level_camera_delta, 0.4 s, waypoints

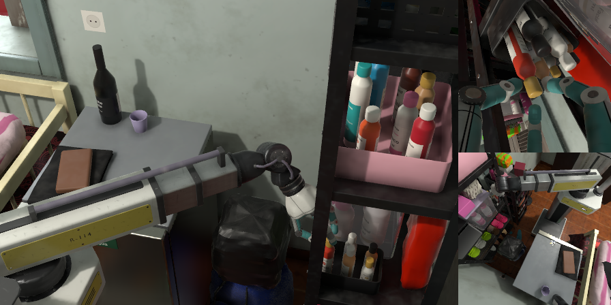R 209 1154 922, 54 76 -36, 82 -58 -1, 36, tips 0 -26 147, 22 13 147, -22 13 147. Camera 1350, -2 68 73, 100 3 0

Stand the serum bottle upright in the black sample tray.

R453487526496480492502t500498500i502501500m498501500
